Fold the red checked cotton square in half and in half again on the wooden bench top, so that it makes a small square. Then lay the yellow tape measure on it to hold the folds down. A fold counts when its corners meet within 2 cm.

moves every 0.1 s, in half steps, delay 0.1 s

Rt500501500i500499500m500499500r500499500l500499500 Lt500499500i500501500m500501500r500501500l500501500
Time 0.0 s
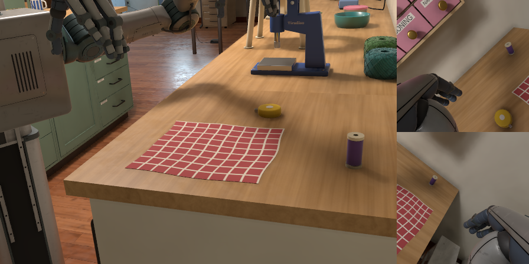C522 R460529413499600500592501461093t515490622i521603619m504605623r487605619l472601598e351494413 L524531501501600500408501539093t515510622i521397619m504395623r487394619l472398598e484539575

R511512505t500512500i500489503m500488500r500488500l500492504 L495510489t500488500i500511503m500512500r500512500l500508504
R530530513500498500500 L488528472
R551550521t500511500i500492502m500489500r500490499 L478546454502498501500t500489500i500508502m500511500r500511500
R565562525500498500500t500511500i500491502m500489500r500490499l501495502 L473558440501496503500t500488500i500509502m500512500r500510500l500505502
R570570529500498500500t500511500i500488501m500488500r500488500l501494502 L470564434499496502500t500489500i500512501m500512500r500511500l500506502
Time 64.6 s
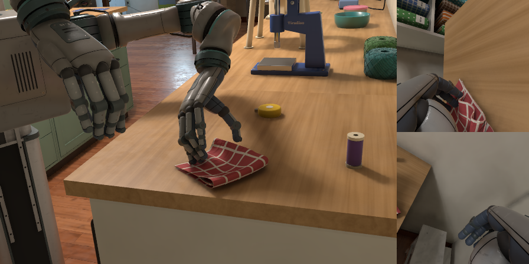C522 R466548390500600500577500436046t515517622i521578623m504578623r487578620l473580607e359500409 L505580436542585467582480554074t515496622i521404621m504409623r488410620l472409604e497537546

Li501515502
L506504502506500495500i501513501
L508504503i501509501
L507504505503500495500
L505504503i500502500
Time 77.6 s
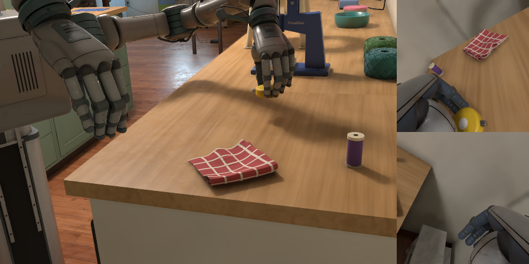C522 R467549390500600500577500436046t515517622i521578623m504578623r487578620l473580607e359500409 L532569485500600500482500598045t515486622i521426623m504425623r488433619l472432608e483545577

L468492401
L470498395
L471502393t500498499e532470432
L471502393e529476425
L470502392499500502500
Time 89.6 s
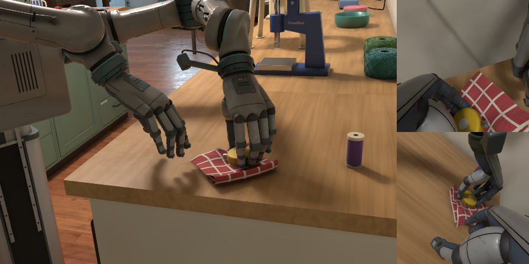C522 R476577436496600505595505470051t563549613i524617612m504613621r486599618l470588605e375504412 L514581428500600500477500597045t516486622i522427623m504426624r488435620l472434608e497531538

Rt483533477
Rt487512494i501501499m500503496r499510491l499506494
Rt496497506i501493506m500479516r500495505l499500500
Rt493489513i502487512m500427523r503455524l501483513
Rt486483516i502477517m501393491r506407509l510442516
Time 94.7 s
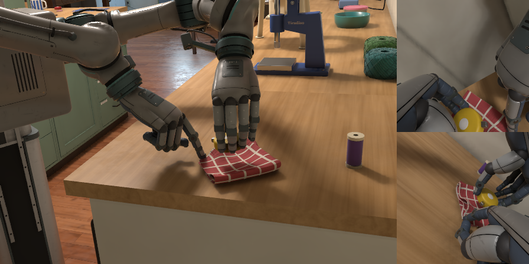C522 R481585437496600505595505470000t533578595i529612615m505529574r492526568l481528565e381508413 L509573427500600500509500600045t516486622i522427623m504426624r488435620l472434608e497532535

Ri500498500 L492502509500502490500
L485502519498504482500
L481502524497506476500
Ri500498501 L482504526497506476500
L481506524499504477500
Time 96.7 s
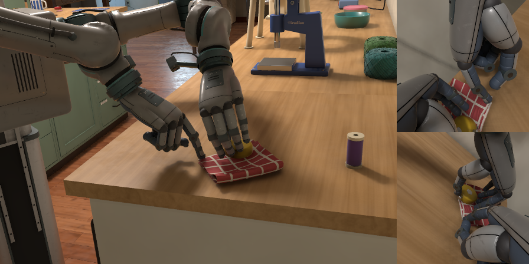C522 R481584438496600505595505470000t533578595i529610616m505529574r492526568l481528565e381508413 L508579436526597496514500599039t515482622i521429623m504428623r487432620l472430608e496534547

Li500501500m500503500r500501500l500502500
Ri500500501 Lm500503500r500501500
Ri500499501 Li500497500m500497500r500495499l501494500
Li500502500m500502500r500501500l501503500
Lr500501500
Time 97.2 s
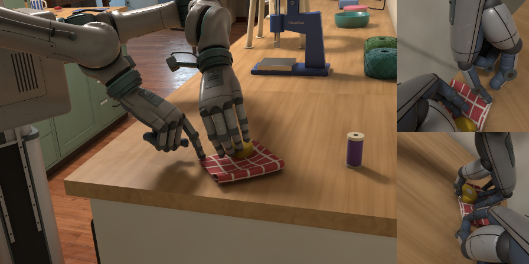C522 R481584438496600505595505470000t533578595i529610616m505529574r492526568l481528565e381508413 L508579436526597496514500599039t515482622i521428623m504427623r487429620l472428608e496534547

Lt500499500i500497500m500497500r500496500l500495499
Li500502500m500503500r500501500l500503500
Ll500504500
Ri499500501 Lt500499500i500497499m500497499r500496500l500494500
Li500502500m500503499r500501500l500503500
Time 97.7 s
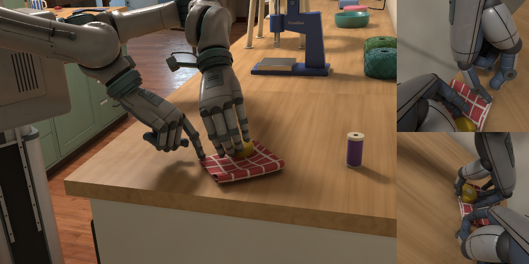C522 R481584437496600505595505470000t533578595i529610616m505529574r492526568l481528565e381508413 L508579436526597496514500599037t515482622i521431623m504430624r487430620l472434608e496534547

Lt500499500i500501500m500502500r500501500l500502500
Ri500501499 Lt500501500i500502500m500502501r500503500l500504500
Lt500503500i500497500m500497500r500498500l500497500
Ri500501499 Lt500505500i500494500m500495500r500495500l500494500
Ri500501499 Lt500511500i500484500m500486499r500487500l500482497
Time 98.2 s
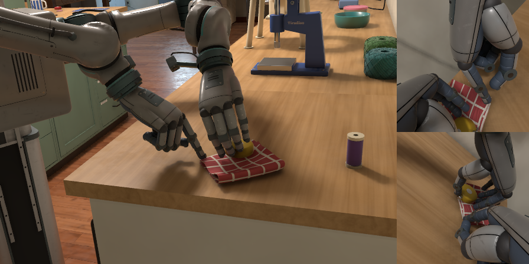C522 R481584438496600505595505470000t533578595i529612616m505529574r492526568l481528565e381508413 L508579436526597496514500599040t515483622i521429623m504428624r487429620l472431608e496534547

Ri500501499 Lt500510500i500484500m500485500r500486500
Lt500505500m500489499r500488499l501489498
Ri500498500 Ll501495499
Ri500497500 L504500501499494504500m500499500
L512502501499482512500l500497499
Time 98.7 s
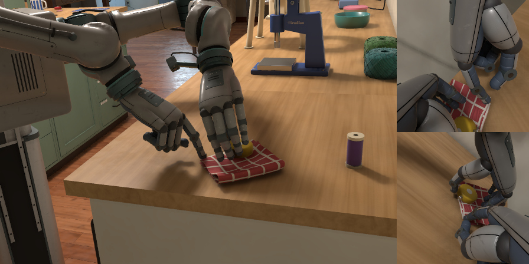C522 R481585437496600505595505470000t533578595i529612615m505529574r492526568l481528565e381508413 L508579436525597497514500599065t515492622i521413623m504412623r487413619l473414605e496534547

Ri500498500 L514502500499474516500
Ri500498501 L514502500498472518500
L513502502500472517500i500501500e501504498
L513504502500472517500
L514504500499472516500
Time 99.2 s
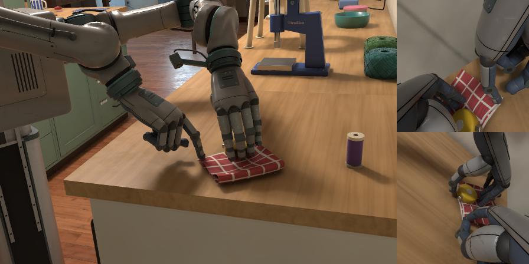C522 R481585437496600505595505470000t533578595i529610615m505529574r492526568l481528565e381508413 L511580437512599500493501600065t515492622i521413623m504412623r487412619l472412604e496534547

Ri500498501 L516504501499472516500
L512502501498480513500
Ri500498502
Ri500499501
Lt500499500i500501500m500501500r500502500l500501500
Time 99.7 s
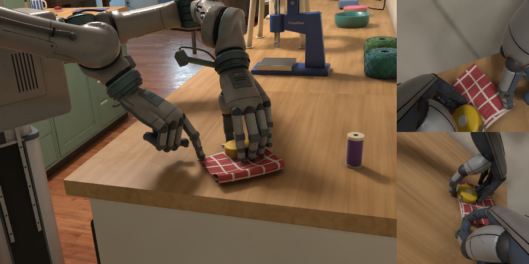C522 R481584437496600505595505470000t533578595i529609616m505529574r492526568l481528565e381508413 L514581437500600500473500596064t515492622i521414623m504412623r487412619l472412604e496534546

Lt500488500i500511500m500512500r500513500l500511503
Ri499500500 Li500511500l500510502
Lt500490500i500510500m500512500r500511500
Lt499500500i500497500l500504501
Lt500495499i499506500m500504499r500504500l500506501
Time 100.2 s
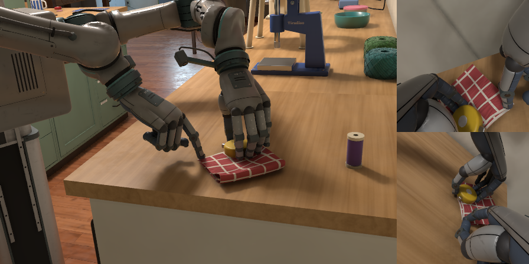C522 R481584438496600505595505470000t533578595i529609616m505529574r492526568l481528565e381508413 L514581437500600500473500596047t515485623i521423623m504423624r487426619l472421607e496534546

L500500500t502477494i499516498m501510497r500504500l500507501
Ri501500500 Lt504461485i499527494m501516495r500505500l500506500
Lt504460485l500504500
Lt503462486i499525494m501516496r500504500l500504500
Ri500501500 Lt503465488i499524495
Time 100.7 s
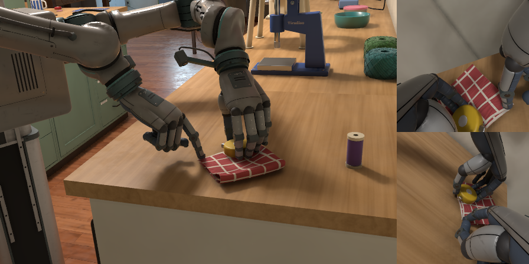C522 R481584437496600505595505470000t533578595i529610616m505529574r492526568l481528565e381508413 L514581437500600500473500596043t516483622i521424623m504424623r487432619l472430608e496534546

Lt502469490i499522496m501515497
Lt502473492i499519497m500513497
Lt501479495i500516498m500511498
L499492502494500498500t501485497i500512499m500509498
Ri499499500 L498480503482500495500t501488498i500510499m501508498
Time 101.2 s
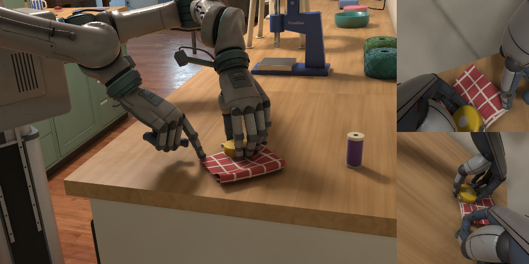C522 R481584437496600505595505470000t533578595i529611616m505529574r492526568l481528565e381508413 L514580437500600499473501596044t515484622i521424623m503425624r487434619l472432608e496534546

L495476504470500491500t500491498i499508499m501506498
L492482502465500491500t500492498i499507499
L489490498465500491500t500489498
L489496495465500491500t501483497i500510499m500507499
L488504497465500491500t502477495i500514498m500509498
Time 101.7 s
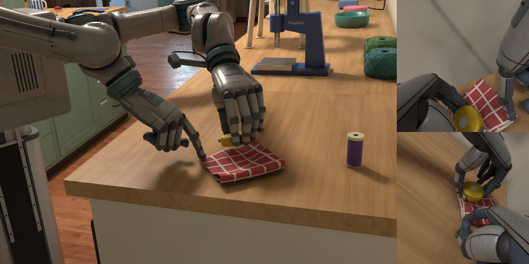C522 R481585438496600505595505470000t533578595i529611615m505529574r492526568l481528565e381508413 L512576436508596474474527593045t515485622i521425623m504425623r487434619l472432608e494538557

L488510497465500491500t502475494i499515498m500510498
Ri500498501 L491510499475500495500
L496504499t501478495i499514498m501509498
Li500516498m501511498r500502500l500501500
Lt501479496i500515498
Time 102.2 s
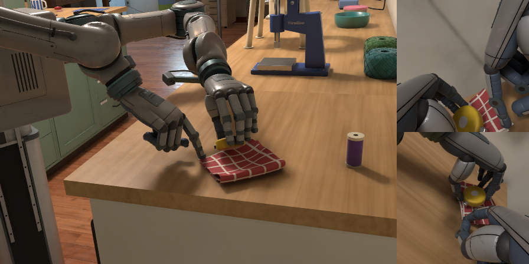C522 R481584437496600505595505470000t533578595i529610616m505529574r492526568l481528565e381508413 L510577434513587452477550584044t515485622i521425623m504425624r487434619l472432608e491542564

Lt501481496i500514498
Lt501482496i499513498r500501500l500502500
L503502499497500498500t500485497i499511498m500509497
L504504498491500496500t500486498i499510499m500508498
L504506498489500498500t500487498
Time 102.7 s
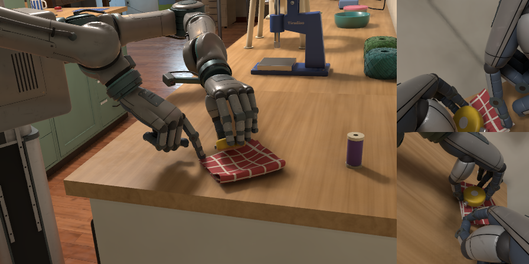C522 R481584437496600505595505470000t533578595i529610616m505529574r492526568l481528565e381508413 L510577434514586451477551583044t515485622i521426623m504426624r487436619l472435608e491542564

L503506499t500486498m501508498
R498498499500500500500 L502506501
R498492499499500497500 Lt500487498
R499490494 L500504500t500488498i500509499
R501494488498500496500i500501500 Lt500489498i500508499m500507498
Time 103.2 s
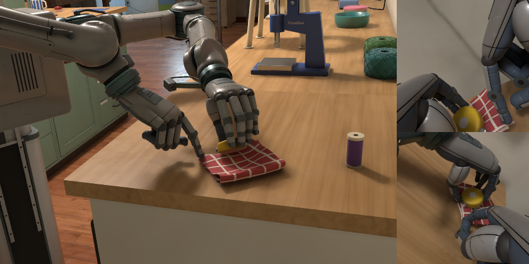C522 R481583437497600504595504470000t533578595i529609616m505529574r492526568l481528565e380507413 L511578434515584447478555581045t515486622i521426623m504426624r487436619l472435608e491543565

R501498484499500494500 Lt500490499
R500502486499500494500
R501502488
Ri500501499 Lt500488498i499509499m501508498
R501500498 Lt501487498i499510499
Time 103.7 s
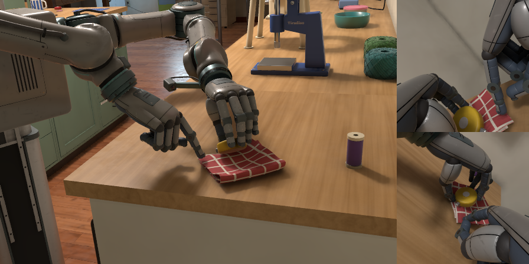C522 R481583434501600503595500470000t533578595i529610616m505529574r492526568l481528565e378507411 L510578434515584447478555581045t515486622i522426623m503426624r487436619l472435608e491543565

Ri500500499
Ri500499500
R500502500
R500506500 Lt500488498i500509499
R500510500 Lt500489499
R500512500
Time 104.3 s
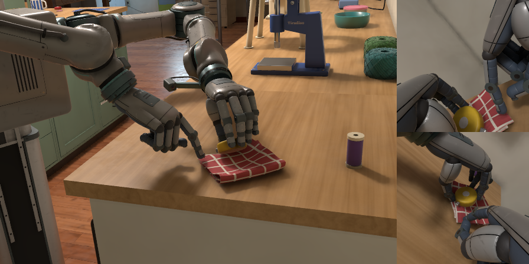C522 R481584434501600503595500470000t533578595i529610615m505529574r492526568l481528565e378507411 L510578434515584447478555581045t515486622i521426624m504426624r487436619l472435608e491543565

R500508500 L500504500t500490499i499508499
R500504500 L496504499m500507499
L492504497
L492504497
L492504497r500501500
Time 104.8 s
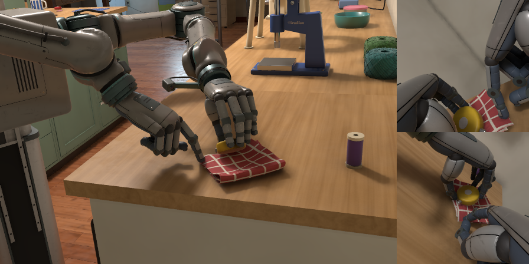C522 R481585434501600503595500470000t533578595i529610615m505529574r492526568l481528565e379508411 L510578434515584447478555581045t514486622i521426623m504426624r487436619l472435608e491543565

L491504496t502491499
L491504496
L491504496t502492499i500507499
hold
L497504498
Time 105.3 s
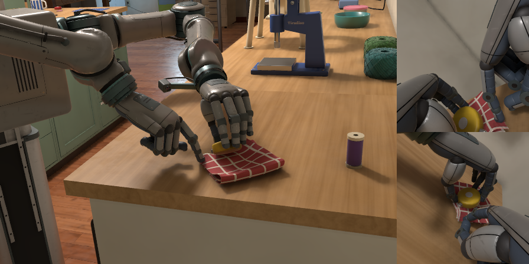C522 R481585434501600503595500470000t533578595i529610615m505529574r492526568l481528565e379508411 L508578433515584447478555581045t513486622i521426623m503426624r487436619l472435608e491543564

Lt502490499i500508499
Lt502488498i499509499m501508498
hold
Lt502487498
R502500504i501500501
R503500507 Lt502488498
R503502507
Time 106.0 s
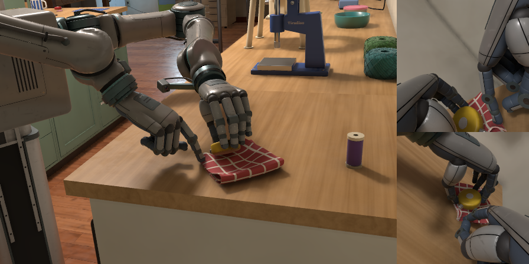C522 R481585435501600503595500470000t533578595i529611616m505529574r492526568l481528565e379508411 L507578433515584447478555581045t513486622i521426623m504426624r487436619l472435608e491543564

R503502507
R503502509
Ri500499500 Lt502489498i500509499m500508498
hold
Ri501501499
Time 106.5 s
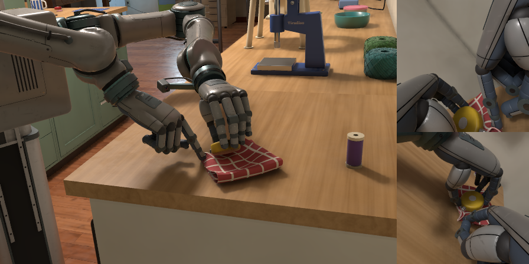C522 R481585436501600503595500470000t533578595i529610616m505529574r492526568l481528565e380508412 L507578433515584447478555581045t513486622i521426623m504426624r487436619l472435608e491543564

hold
Ri501501499
R497498501
R491494499
R489490498
R492486497i500499500
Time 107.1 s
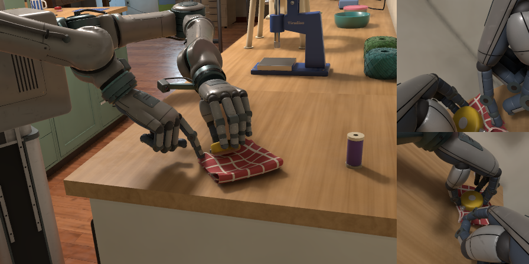C522 R480584436501600503595500470000t533578595i530611615m505529574r492526568l481528565e379507412 L507578433515584447478555581045t514486622i522426623m503426624r487436619l472435608e491543564

R497482498i499499501
R498482499
R498486499 L501498498502500501500
L504488498506500502500
L509482501509500501500
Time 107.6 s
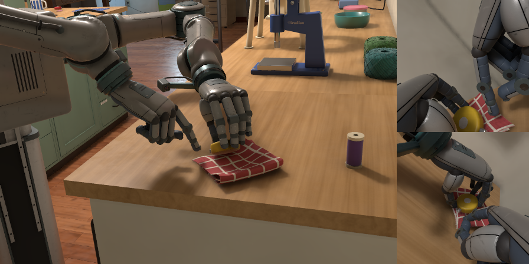C522 R479580436501600503595500470000t533578595i529610616m505529574r492526568l481528565e377505412 L508577433514584448477554581045t515486622i522426623m504426624r487436619l472435608e491543564

L514480505508500503500
L517484507506500502500
L520486509504500501500
L522490510
L520488509502500501500
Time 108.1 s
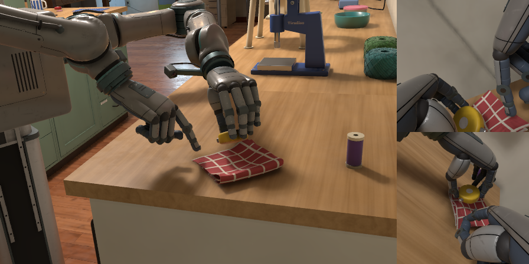C522 R479580436501600503595500470000t533578595i529610616m505529574r492526568l481528565e377505412 L512573435513588454477548585045t515486622i522426623m504426624r487437619l472435608e491541563

L514492507
L505496503502500501500
hold
hold
L501500498503500499500
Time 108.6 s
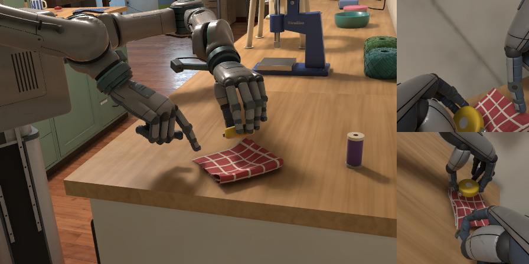C522 R479580436501600503595500470000t533578595i529610616m505529574r492526568l481528565e377505412 L514572436512588455476547585045t515486622i522426623m504426624r487437619l472435608e491541564

R508502506 L504500498513500502500
R515504510 L504502498524500507500
R518506512 L505502496530500509500
R518506512 L505502496532500510500
R520506514 L505502496532500510500
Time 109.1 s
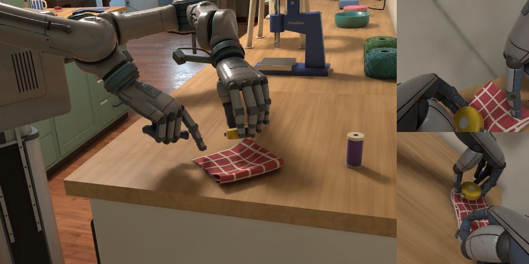C522 R482581438501600503595500470000t533578595i529610616m505529574r492526568l481528565e379506413 L515573436508596472474529592045t515486622i522426623m504426624r487437619l472435608e493538559

R518504512 L507502497532500507500e512482455
R517504514 L507502497532500507500
R517504511 L504504498529500508500
R510504507 L502500497518500505500
hold
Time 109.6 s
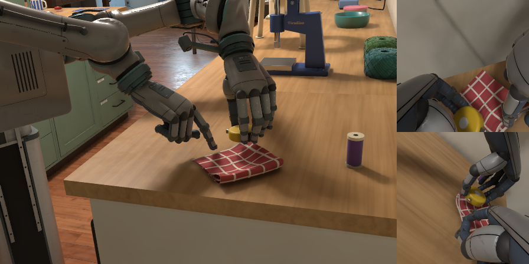C522 R487583441501600503595500470000t533578595i529610616m505529574r492526568l481528565e385507415 L516573436500600499473501596045t515486622i522426623m504426624r487437619l472435608e496532547

hold
hold
hold
R501504498
R501510498
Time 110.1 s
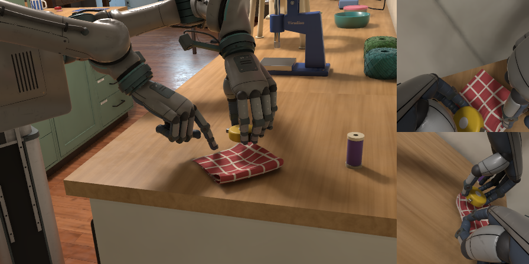C522 R487583441501600503595500470000t533578595i529610616m505529574r492526568l481528565e385508416 L516573436500600500473500596045t515486622i522426623m504426624r487437619l472435608e496531545

R501514496
R501512496 L500502500
L502508501
L502514501
R500502500 L505514503
